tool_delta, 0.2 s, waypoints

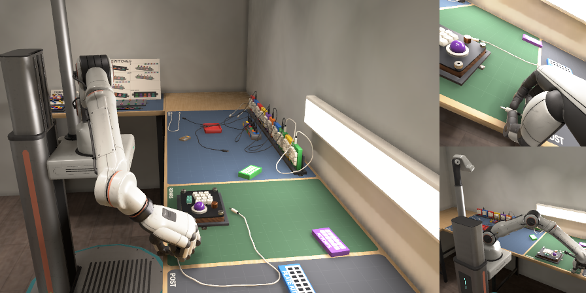R -114 662 916, -1 98 21, 100 0 8, 0, tips 24 53 154, 27 77 156, 9 62 93, -14 58 83, -30 58 75. Base. Camera 659, 0 35 94, 100 -1 0

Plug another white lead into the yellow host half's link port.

R502502488499499500501t501506498i501495498m500500503r499501502l500499502 B500500500
